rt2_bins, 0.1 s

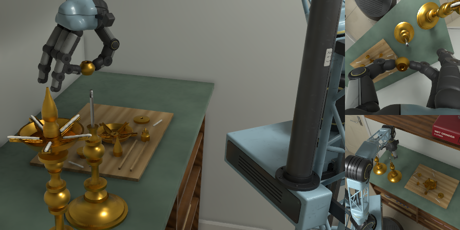R 330 528 375, 0 0 -100, -27 96 0, 30, tips 0 -28 158, 30 95 176, 0 25 159, -30 95 176. Base. Camera -689 796 756, 81 -39 -43, -42 -91 3

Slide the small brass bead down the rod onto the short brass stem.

0 121 129 126 128 128 128 229 128 128 128 128 128 128 128 128 128 128 128 128 128 128 128
